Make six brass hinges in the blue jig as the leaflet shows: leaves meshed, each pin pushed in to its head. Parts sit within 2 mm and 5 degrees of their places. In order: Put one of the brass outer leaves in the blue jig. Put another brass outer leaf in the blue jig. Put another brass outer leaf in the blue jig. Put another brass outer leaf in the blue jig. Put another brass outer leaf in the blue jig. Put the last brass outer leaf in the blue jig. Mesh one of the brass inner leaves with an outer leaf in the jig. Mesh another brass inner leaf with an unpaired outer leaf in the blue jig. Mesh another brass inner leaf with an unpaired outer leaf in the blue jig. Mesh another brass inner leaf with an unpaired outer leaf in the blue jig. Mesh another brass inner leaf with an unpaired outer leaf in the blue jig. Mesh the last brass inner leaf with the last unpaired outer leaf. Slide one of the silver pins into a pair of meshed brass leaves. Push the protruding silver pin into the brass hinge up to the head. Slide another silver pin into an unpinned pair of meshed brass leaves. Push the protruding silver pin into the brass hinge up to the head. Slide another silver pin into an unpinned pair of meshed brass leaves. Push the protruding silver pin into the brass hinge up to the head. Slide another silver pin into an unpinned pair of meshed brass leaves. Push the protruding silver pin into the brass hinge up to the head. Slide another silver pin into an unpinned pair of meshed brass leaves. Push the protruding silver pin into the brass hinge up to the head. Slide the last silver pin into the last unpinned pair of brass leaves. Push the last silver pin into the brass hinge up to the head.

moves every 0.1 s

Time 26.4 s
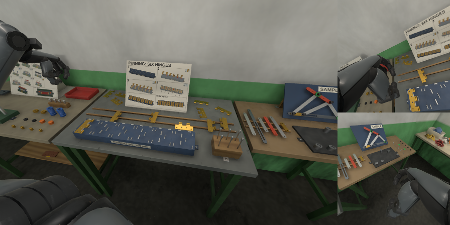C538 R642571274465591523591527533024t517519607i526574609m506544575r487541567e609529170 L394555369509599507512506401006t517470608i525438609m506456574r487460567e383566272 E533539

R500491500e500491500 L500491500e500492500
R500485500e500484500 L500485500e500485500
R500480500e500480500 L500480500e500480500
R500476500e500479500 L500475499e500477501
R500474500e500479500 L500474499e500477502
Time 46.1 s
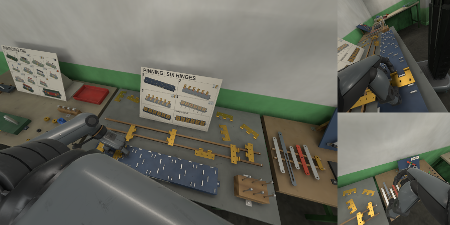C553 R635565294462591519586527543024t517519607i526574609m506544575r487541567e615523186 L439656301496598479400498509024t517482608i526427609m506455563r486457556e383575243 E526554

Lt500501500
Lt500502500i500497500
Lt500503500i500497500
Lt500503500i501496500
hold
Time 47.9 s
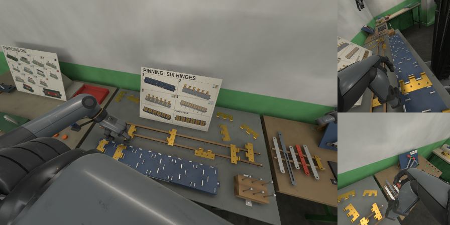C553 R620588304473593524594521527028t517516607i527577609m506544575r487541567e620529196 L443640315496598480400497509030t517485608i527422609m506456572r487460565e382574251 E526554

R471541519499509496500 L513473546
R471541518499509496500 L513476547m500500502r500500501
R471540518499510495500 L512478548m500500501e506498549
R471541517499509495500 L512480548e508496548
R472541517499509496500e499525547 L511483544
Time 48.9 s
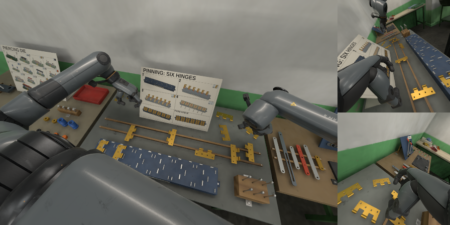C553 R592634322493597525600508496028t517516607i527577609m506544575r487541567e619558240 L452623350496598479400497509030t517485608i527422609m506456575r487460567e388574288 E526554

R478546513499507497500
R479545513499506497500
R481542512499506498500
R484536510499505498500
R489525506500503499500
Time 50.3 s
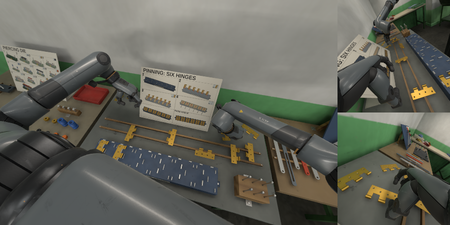C553 R581659329501597523599502484028t517516607i527577609m506544575r487541567e603576258 L452623350496598479400497509030t517485608i527422609m506456575r487460567e389574288 E526554

R501513507
R500518510
R500520511
R500517507
R500511502500499501500
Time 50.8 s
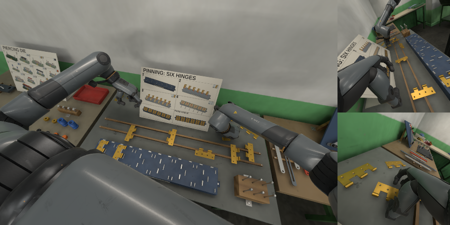C553 R581668333501598522599502484028t517516607i527577609m506544575r487541567e598580260 L452623350496598479400497509030t517485608i527422609m506456575r487460567e389574288 E526554

R500506500
R500504499500500500500
hold
hold
Rt500503500i500498500
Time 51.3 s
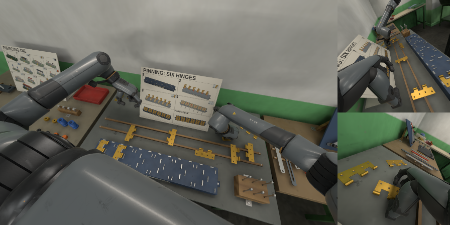C553 R581669333501598522599503484028t517516607i527577608m506544575r487541567e597581261 L452623350496598479400497509030t517485608i527422609m506456575r487460567e389574288 E526554

Rt500505500i500495500
hold
Rt500499500i500496500
R500501500t500501500i500499500m500500499r500500499
Rt500503499i500497499m500500497r500500498
Rt501506499i500495499r500500497
Rm500500497r500500497
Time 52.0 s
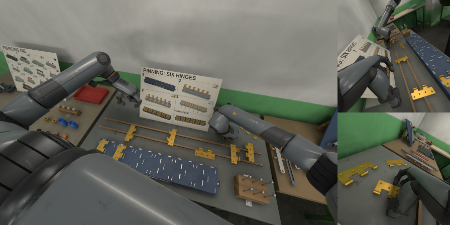C553 R581669333501598522599503484023t517519607i526574608m506544573r487541565e597581261 L452623350496598479400497509030t517485608i527422609m506456575r487460567e389574288 E526554

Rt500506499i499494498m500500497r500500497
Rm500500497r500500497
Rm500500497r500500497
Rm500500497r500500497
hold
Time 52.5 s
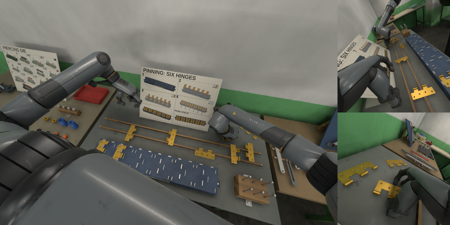C553 R581669333501598522599503484023t517519607i526574608m506544568r487541560e597581261 L452623350496598479400497509030t517485608i527422609m506456575r487460567e389574288 E526554

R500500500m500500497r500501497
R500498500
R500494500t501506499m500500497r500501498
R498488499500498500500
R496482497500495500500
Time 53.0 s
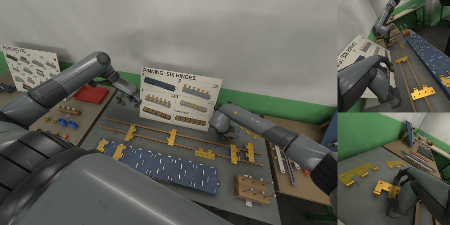C553 R580666333500598522599503486023t517519607i526574609m506544564r487542557e598580260 L452623350496598479400497509030t517485608i527422609m506456575r487460567e388574288 E526554

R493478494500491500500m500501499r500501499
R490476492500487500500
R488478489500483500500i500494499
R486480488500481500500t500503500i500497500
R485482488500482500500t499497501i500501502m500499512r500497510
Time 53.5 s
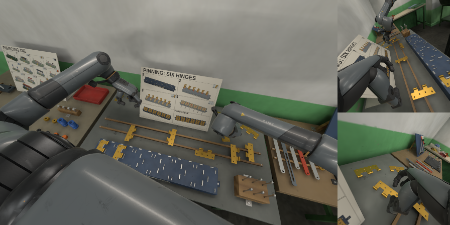C553 R574654328494597522599503514013t518526606i526566607m506545564r486543557e607571256 L452623350496598479400497509030t517485608i527422609m506456575r487460567e389574288 E526554

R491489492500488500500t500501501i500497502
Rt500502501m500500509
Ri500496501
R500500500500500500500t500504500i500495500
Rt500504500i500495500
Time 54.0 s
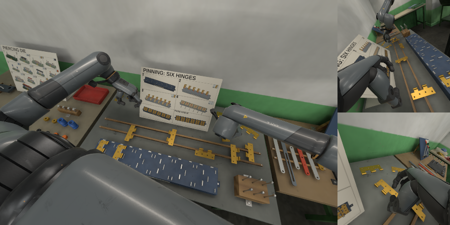C553 R573652327493597521598502522009t518528608i525563609m506544575r487540566e609569254 L452623350496598479400497509030t517485608i527422609m506456575r487460567e389574288 E526554

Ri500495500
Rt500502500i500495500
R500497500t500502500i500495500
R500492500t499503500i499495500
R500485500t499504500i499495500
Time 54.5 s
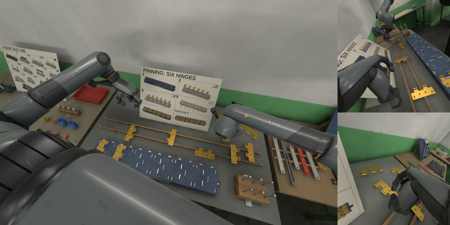C553 R572650327493597521598502522000t517532608i525554609m506544575r487540566e609568254 L452623350496598479400497509030t517485608i527422609m506456575r487460567e389574288 E526554

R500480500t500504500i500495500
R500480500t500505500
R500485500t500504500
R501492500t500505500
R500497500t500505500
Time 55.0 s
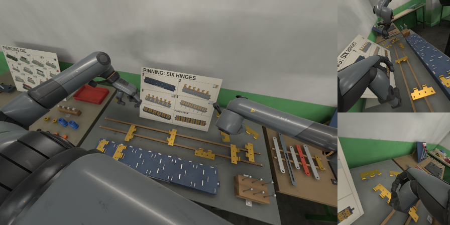C553 R573643327493597521598502522000t517538608i524550609m506544575r487540566e611564254 L452623350496598479400497509030t517485608i527422609m506456575r487460567e389574288 E526554

R500499500t500501499i500499499
Rt501502498i500497498m500500499r500500499
Rm500500497r500500498
R501500500500501500500t500499500i500502500m500500498
R502501500500504500500t500489501i501514501m500499500r500501500
R504502499500508500500t500479501i502524501m500500502r500500502
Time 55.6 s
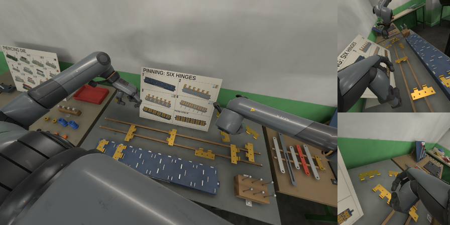C553 R573643327494597522598502518001t517533608i525558609m506543573r487540565e611564254 L452623350496598479400497509030t517485608i527422609m506456575r487460567e389574288 E526554

R506503499500512500500t500479501i502523500m500500502
R509509499500515500500t500487500
R510517498500517500500t500494499
R510525498500517500500
R508530500500514501500
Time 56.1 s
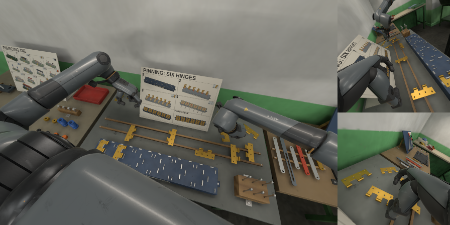C553 R578651326500597523599503489028t517516608i527577609m506544575r487540567e607570256 L452623350496598479400497509030t517485608i527422609m506456575r487460567e389574288 E526554

R506528500499510501500
R503520499500506500500
R501511499
hold
hold
hold
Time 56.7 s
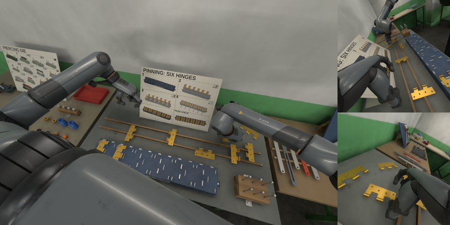C553 R579659326501597522598503482028t517516608i527577609m506544575r487540567e604575258 L452623350496598479400497509030t517485608i527422609m506456575r487460567e389574288 E526554

hold
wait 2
R501505505
R502511510
R502518513499500499500
R502521514
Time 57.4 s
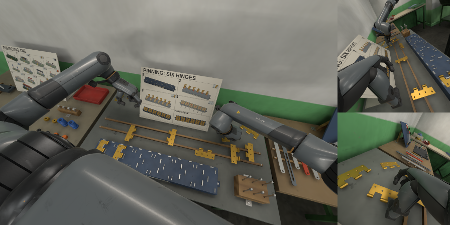C553 R580663330502598522598502482028t517516608i527577609m506544575r487540567e601577260 L452623350496598480400497509030t517485608i527422609m506456575r487460567e388574288 E526554

R501518510
R501512504
R501507500
R500504499
hold
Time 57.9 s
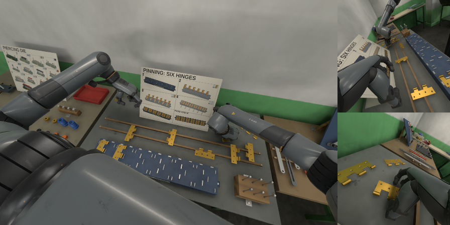C553 R581669332502598522598502482028t517515608i527577609m506544575r487540567e597580262 L452623350496598479400497509030t517485608i527422609m506456575r487460567e389574288 E526554

hold
Rt501503500i500497500
Rt500505500i499495500
hold
Rt500504500i500495500
Rt500501500i500498500
Rt501503499i500496499m500500498r500501498
Rt501505499i500494498m500500497r500500497
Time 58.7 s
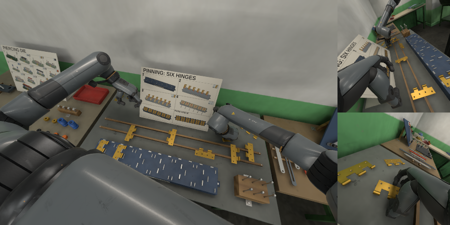C553 R581669332502598522598502482024t517518608i526574609m506544574r487540566e597580262 L452623350496598479400497509030t517485608i527422609m506456575r487460567e389574288 E526554

hold
Rt500506499i499493498m500500497r500500497
Rm500500497r500500497
Rm500500497r500500497
Rm500500497r500500497
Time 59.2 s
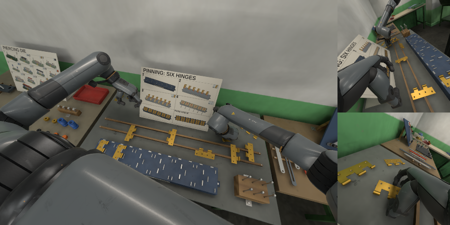C553 R581669332502598522598502482023t517519607i526573609m506544569r487540561e597580262 L452623350496598479400497509030t517485608i527422609m506456575r487460567e389574288 E526554

hold
R500500500m500500497r500501497
R500498500
R500495500m500500497
R498488499500498500500t501506499m500501498r500501499
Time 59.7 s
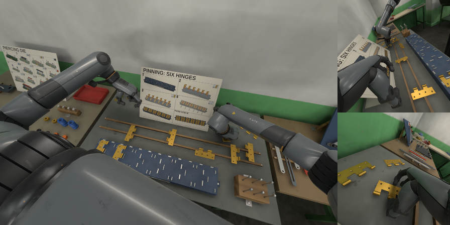C553 R580668332502598522598502482023t517519608i526573609m506544565r487541558e597579261 L452623350496598479400497509030t517485608i527422609m506456575r487460567e389574288 E526554

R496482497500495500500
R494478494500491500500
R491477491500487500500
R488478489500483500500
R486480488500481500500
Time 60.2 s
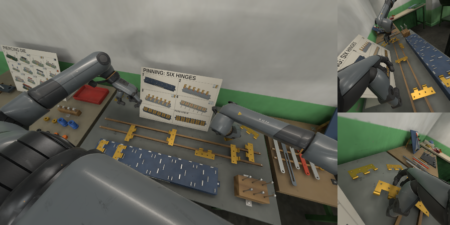C553 R575656328497598522600502505023t517519608i526573609m506545564r487542557e605572258 L452623350496598479400497509030t517485608i527422609m506456575r487460567e389574288 E526554

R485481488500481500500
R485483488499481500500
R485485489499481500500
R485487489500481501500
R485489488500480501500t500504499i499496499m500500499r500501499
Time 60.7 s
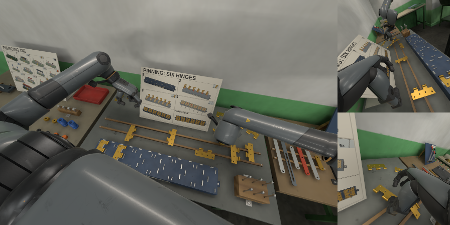C553 R568649322490598519593502537015t518524607i526567607m506545564r487542557e611563253 L452623350496598479400498509030t517485608i527422609m506456575r487460567e389574288 E526554

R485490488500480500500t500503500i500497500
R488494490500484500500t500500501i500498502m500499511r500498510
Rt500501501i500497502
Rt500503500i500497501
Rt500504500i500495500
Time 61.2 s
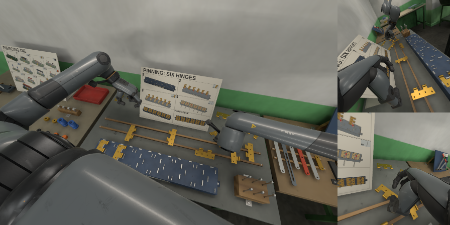C553 R563646319486598517583502556008t518528607i525562609m506544574r487540566e614560250 L452623350496598479400497509030t517485608i527422609m506456575r487460567e389574288 E526554

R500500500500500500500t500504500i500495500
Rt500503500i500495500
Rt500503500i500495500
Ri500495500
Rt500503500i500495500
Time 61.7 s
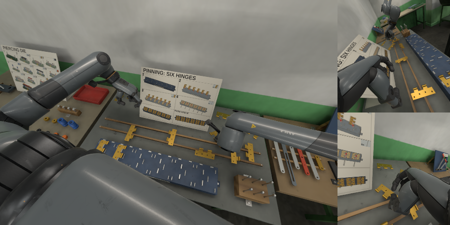C553 R563646319486598517583502556000t518532607i525554609m506544575r487540567e614560250 L452623350496598479400497509030t517485608i527422609m506456575r487460567e389574288 E526554

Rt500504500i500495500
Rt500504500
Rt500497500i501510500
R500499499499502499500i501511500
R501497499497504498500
